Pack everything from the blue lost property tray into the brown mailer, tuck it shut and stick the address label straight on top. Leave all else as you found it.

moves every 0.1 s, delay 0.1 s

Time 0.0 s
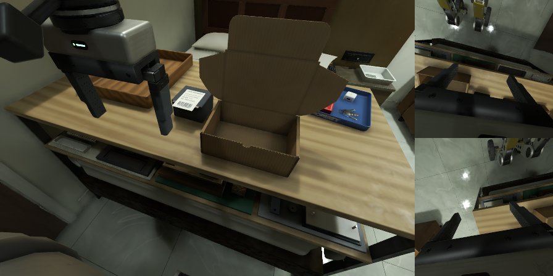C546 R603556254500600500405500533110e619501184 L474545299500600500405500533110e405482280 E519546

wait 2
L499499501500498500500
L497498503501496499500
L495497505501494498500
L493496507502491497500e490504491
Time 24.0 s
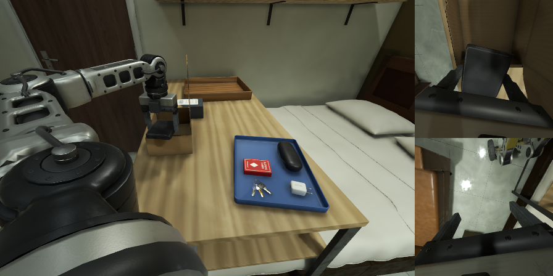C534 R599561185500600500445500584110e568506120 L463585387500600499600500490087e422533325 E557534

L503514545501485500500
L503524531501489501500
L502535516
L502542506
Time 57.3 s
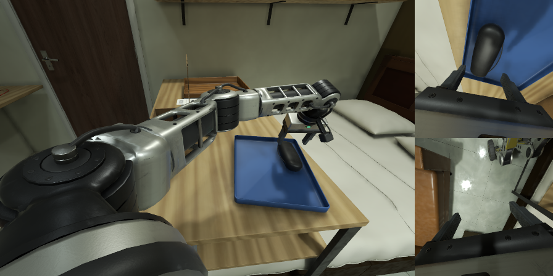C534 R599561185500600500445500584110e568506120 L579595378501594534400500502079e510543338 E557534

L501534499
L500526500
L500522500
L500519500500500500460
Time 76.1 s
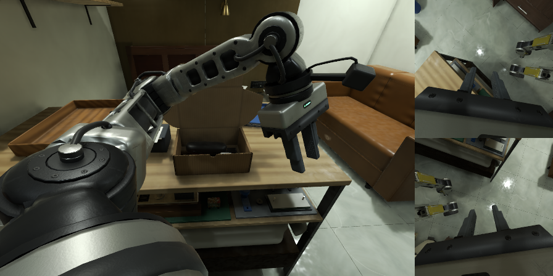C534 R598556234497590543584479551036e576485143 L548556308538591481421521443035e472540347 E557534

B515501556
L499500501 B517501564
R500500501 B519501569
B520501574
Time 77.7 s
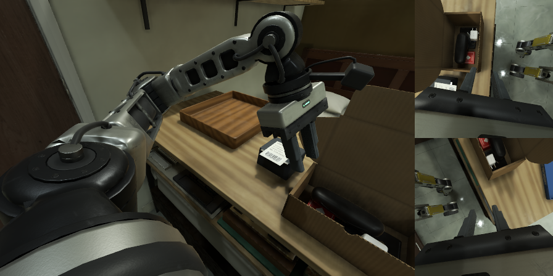C534 R598557234497591542584479551036e575485143 L548556309538591481421521443035e472540347 E557534

B512500542
R500500499 B509500534
L500500499 B506500525
L500500499 B504500516
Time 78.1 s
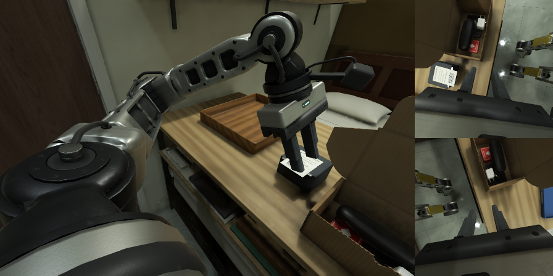C534 R598557234497591542584479551036e576485144 L548556309538591481421521443035e470540347 E557534

R500500499 L501500499
hold
hold
hold
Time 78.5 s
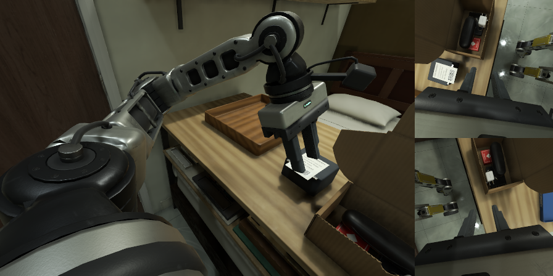C534 R598557234497590542584479551036e577485145 L548556308538591481421521443035e470540347 E557534

hold
E498500
E483501
E455504
E421507
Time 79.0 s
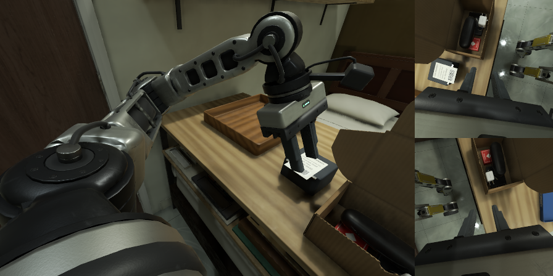C534 R597556235497590542583479552036e579485146 L547556309538591482422521441035e468540346 E556534

E390510
E369512
E362512
E371511
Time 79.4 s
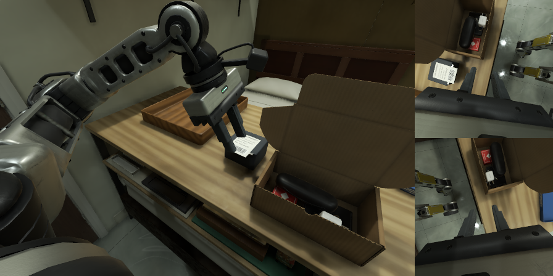C536 R586556271480590538556479580036e603484182 L511556320542591498451521416035e424539324 E533536

E394509
E428506
hold
hold
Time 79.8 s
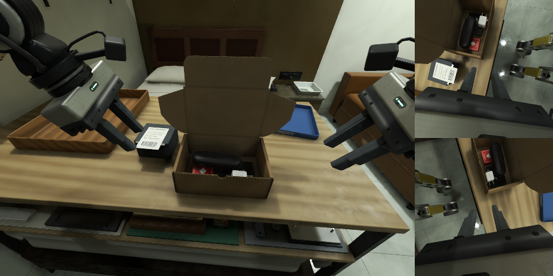C539 R554555305465590524512479597036e612483235 L465554313538591518496521402035e387538275 E505538

hold
hold
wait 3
R501500500
R503498501500501500500
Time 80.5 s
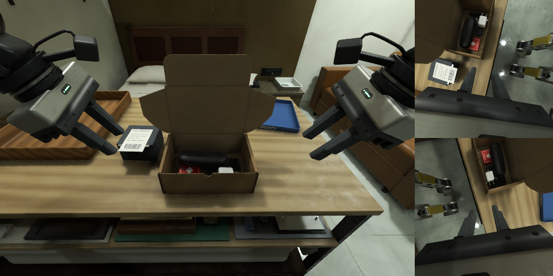C539 R550554308464590522506479597036e611483241 L460554310537591520502521402035e384538269 E502539

R508496502501502501500
R513494503502504501500
R519492504502506501500
R523490504502507502500e514513484
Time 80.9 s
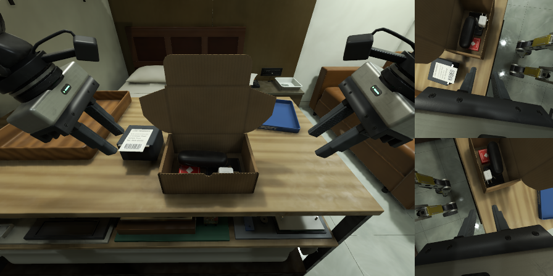C539 R553553309464590525510477597036e613484238 L460554310537591520502521402035e384538269 E502539

R527490503502507503500e518519481
R530490503503508504500e518521479
R531491502502509504500e518524479
R531493501502509505500e518529481
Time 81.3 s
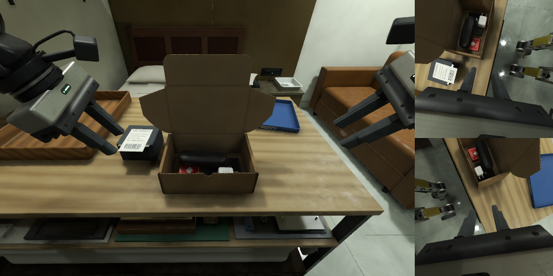C539 R564549310463587532521475594036e620491230 L460554310537591520502521402035e384538268 E502539

R530497500501508506500e518534483
R527500500500508507500e517537487
R523504500499507507500e516541492
R518507501499505507500e514544498
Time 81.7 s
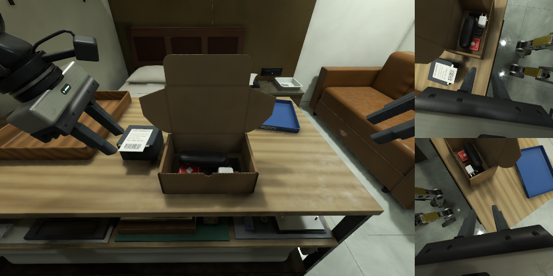C539 R577547311459583538535476590036e627506223 L460554310537591520502521402035e384538269 E502539

R511510502498502507500e511545506
R503512504497500507500e508543513
R496514507497498506500e506542519
R490513509497496504500e503541526
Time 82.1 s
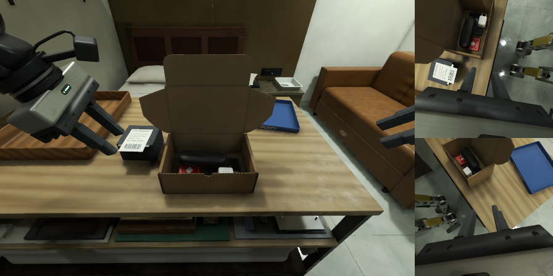C539 R582551311452579538541483589036e632525225 L460554310537591520502521402035e384538269 E502539

R484512510496494502500e499536533
R478509512497493501500e495527536
R474506513497492499500e492521539
R473504512497491496500e489516541
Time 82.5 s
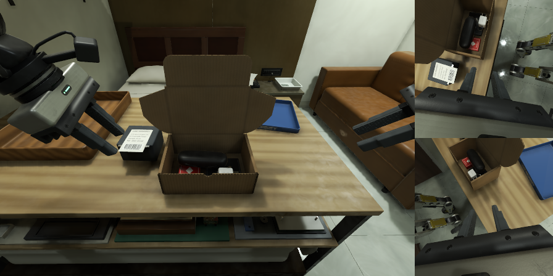C539 R575556316445578530534489593036e632539238 L460555310537591520502521402035e384538269 E502539

R472501511498491494500e487511540
R472499510499491493500e486504538
R474497509500492492500e484498537
R476496508500492492500e484495533
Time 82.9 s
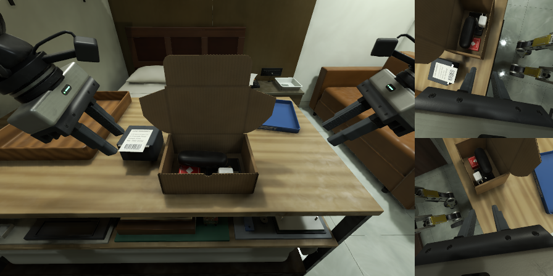C539 R564557321448583520521490597036e626544255 L460555310537591520502521402035e384538269 E502539

R479495507500493492500e484492530
R482495506501495492500e487491523
R485495505502496492500e488492519
R488496503501496493500e489492516
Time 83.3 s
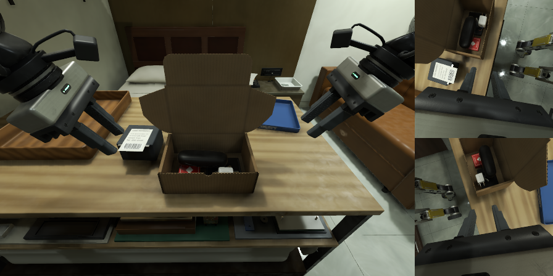C539 R555554324457589515510488599036e620541268 L460554310537591520502521402035e384538269 E502539

R491497502501497495500e492493511
R495497502501499497500
R498499500
R499500500
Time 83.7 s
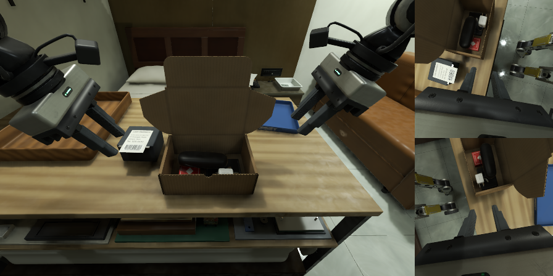C539 R551554325464592515505485599036e616539273 L460555311537591520502521402035e384538268 E502539

hold
hold
hold
R501498518498499499500 L497498524497500500500
R501497537496498499500 L494495548494500501500
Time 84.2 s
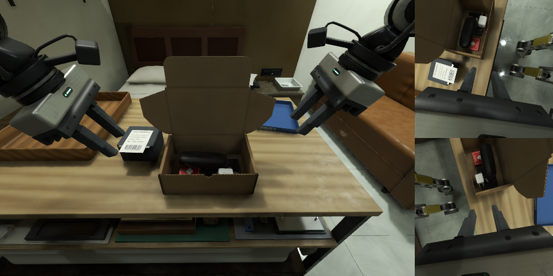C539 R550554325464592515505485599036e616539274 L460555310537591520502521402035e384538268 E502539

R501497547494498499500 L493496559493500501500
R501497546494498499500 L493496558493500501500
R501495544495499499500 L492494557493500501500
R501496544496499499500 L492494557494500501500
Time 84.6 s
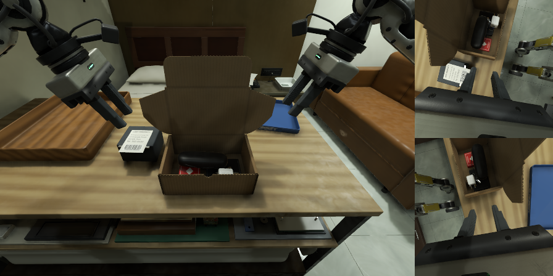C539 R551552342465593507501493600036e604536285 L458553332536593511501511401035e394538281 E502539

R501498538497499499500 L493495552495500501500
R501499531497499500500 L494496546495500502500
R500501525498499499500 L496498539496500502500
R499504518498500499500 L499504528497500501500
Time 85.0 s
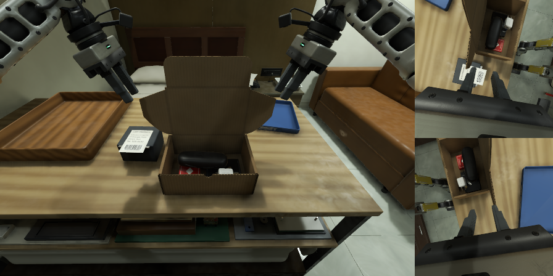C539 R551551358465594500500500600036e589528294 L455551354535594502501501400035e410531294 E502539

R498506511 L501508516
R498505507500500500500 L501506509
R499503504 L501503505
R500501502 L500501503
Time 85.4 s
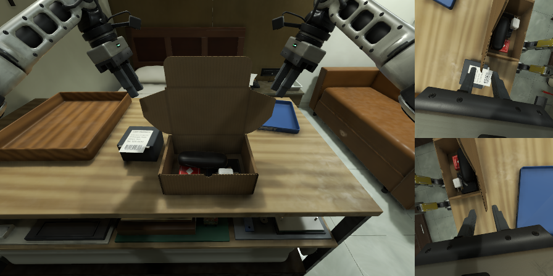C539 R550553364466594498499502600036e580525297 L455553363535594499501498400035e419528298 E502539

hold
hold
L500500500
R499503500 L501503500
R497511500501500500500 L505510501501500500500
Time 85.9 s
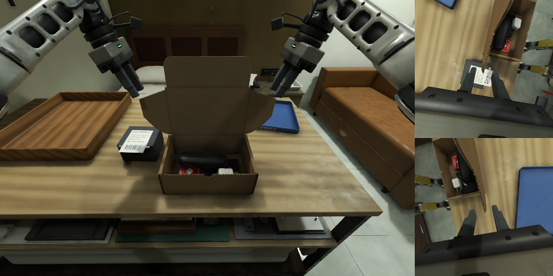C539 R550554364466594498499502600036e579525297 L455554363534594499501499400035e420528298 E502539

R496517500502500500500 L508516502
R495520500 L509520501
R493520500 L508520500
R492520500 L507521500
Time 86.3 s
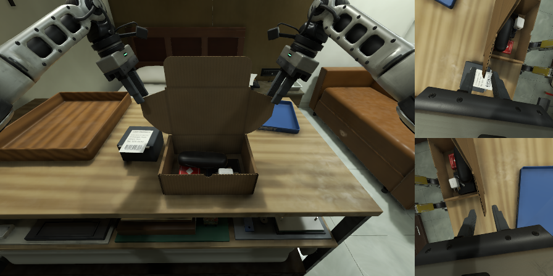C539 R549560364466594500499500600036e582530297 L458560364534594500501500400035e419532298 E502539

R494517500 L506517500
R497509500 L504509500
L501502500501500500500
hold
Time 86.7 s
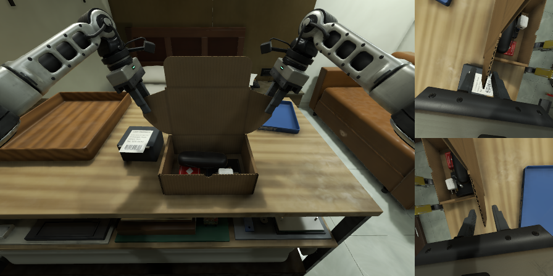C539 R546566364466594500499500600036e583534297 L460566364534594500501500400035e419535298 E502539

R500500500500500500464 L499500500500500500465
hold
hold
hold
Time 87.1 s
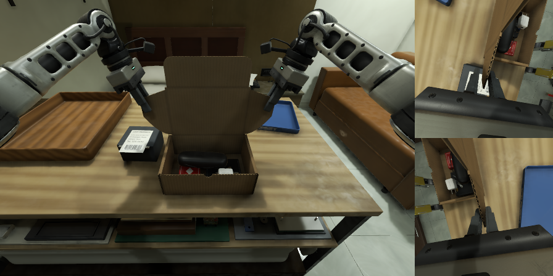C539 R546566364466594500499500600002e583534297 L460567364534594500501500400005e419535298 E502539

hold
hold
R500500499500503500500 L501500499500497500500
R499500496500510500500 L501500495500490500500
R498500492500516500500 L502500492501484500500
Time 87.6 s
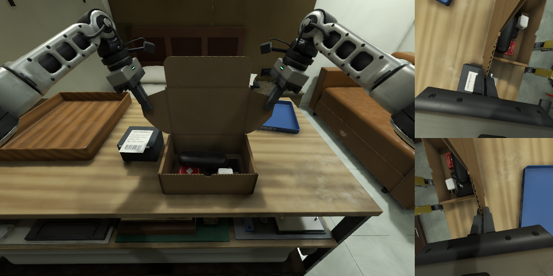C539 R546566364466594500501500600002e583534297 L460567364534594500502500400002e418536298 E502539

R498500491500519500500 L503500491500482500500
R497500491500519500500 L503500491500481500500
R496500491500519500500 L504500492500481500500
R496500491500519500500 L504500492500481500500
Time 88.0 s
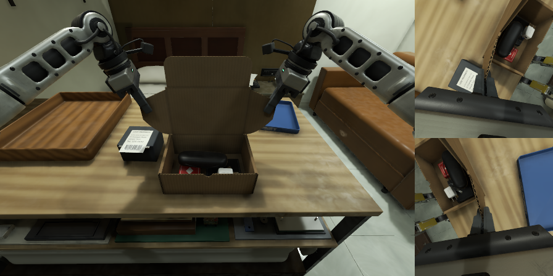C539 R546566361467594510526499597002e592538293 L460567360533594510527500404002e411539294 E502539

R495500492499518500500 L505499492500481500500
R495500492499518500500 L505499492499481500500
R494500492499519500500 L506499493500482500500
R494500492500519500500 L506499493500482500500
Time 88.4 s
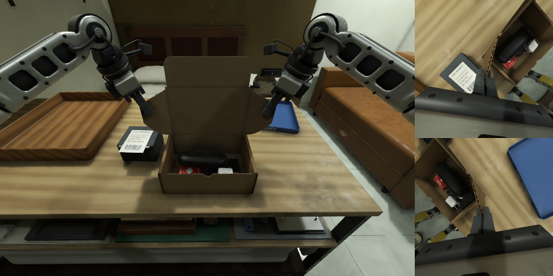C539 R544566357471594518552499586002e597539290 L462567357529594518553500415002e407540291 E502539

R493500493500518500500 L507499493500481500500
R493500494499518500500 L507500493500481499500
R492500494499518500500 L508500494499481499500
R492500494500519500500 L508499495500482500500
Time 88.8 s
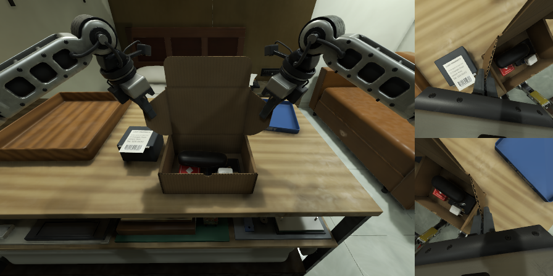C539 R542566354477594526573500568002e599540289 L464567354523594526574500433002e405540290 E502539

R492500494500519500500 L508499495500482500500
R492500495500518500500 L508499495500482500500
R491500496500518500500 L509500496500481500500
R491500496500518500500 L509500496500481499500
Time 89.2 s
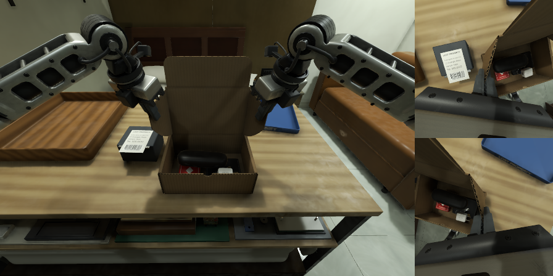C539 R539566352485594531589500545002e598540289 L468567351515594531590500455002e407540292 E502539

R491500496501518500500 L509500496501482499500
R491501496501518501500 L509500497502482499500
R491501496502518501500 L510501496502482499500
R491502496503518501500 L509501496503482499500
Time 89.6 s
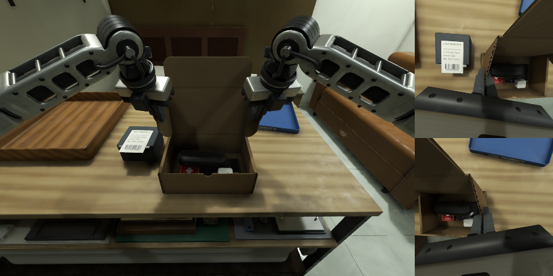C539 R535567350493593536598500519002e594540291 L471567350506593536598500482002e410540294 E502539

R491503495505517501500 L509502495505483499500
R492504494507515501500 L508504494507485499500
R494507491511511501500 L506506491511489499500
R497510489515507501500 L504509489515493499500
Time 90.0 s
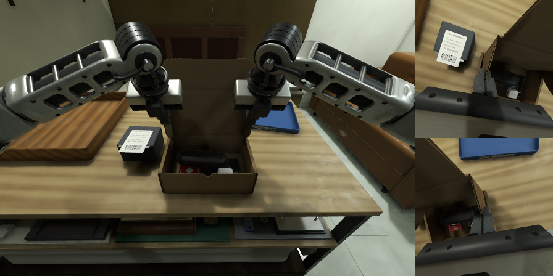C539 R532568348502590543600501494002e591541293 L475568348497590543600500508002e414541296 E502539

R499512487517503501500 L502512487517497499500
R500514487518501500500 L501513487518499500500
R500515488518500500500 L500514488517500501500
R501515489517498499500 L499515489517502501500
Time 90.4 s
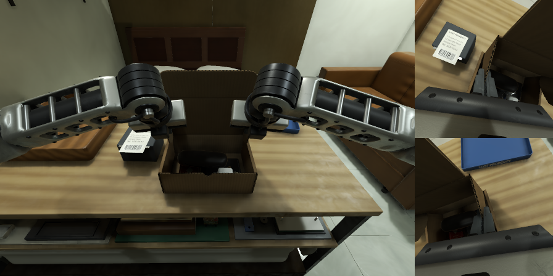C539 R531572343505577564599504488002e596546289 L476573343495577564599495514002e410546293 E502539

R502516490517497499500 L498515490517503502500
R501514491516497498500e509510491 L499514491516503502500e492506493
R500511493512498498500e506493498 L500510493511502502500e495490500
R500508496508498499500e504478503 L500507496507502502500e498479504
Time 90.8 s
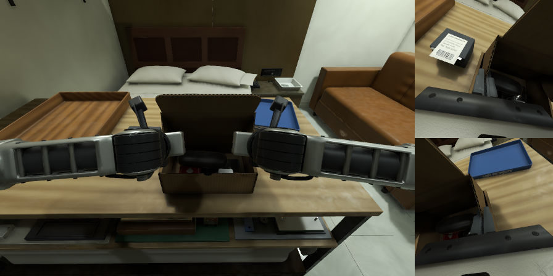C539 R531579339503557582600505492002e601552285 L475579339496557582599494509002e406551289 E502539

R493507495506496499500e495460511 L506506496506503501500e506463512
R492507495506496499500e484440518 L507506495506504501500e516446517
R500506497505497498500e478433515 L501505497505503502500e520440515
R503503499e486454506 L498503499e514460507
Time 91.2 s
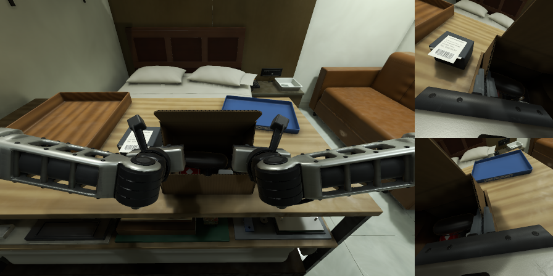C539 R531582337503547588600505494002e599537289 L475582337496547588600494507002e408537293 E502539

Re495482501
R501501500
hold
R500501500500500500528
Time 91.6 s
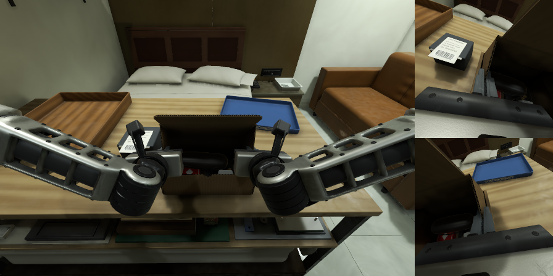C539 R532583337501545589600503497002e595525291 L475583337498545589600496505002e411527294 E502539

R501501500
R502501500
R503499501
R502499500498499500503e501493498
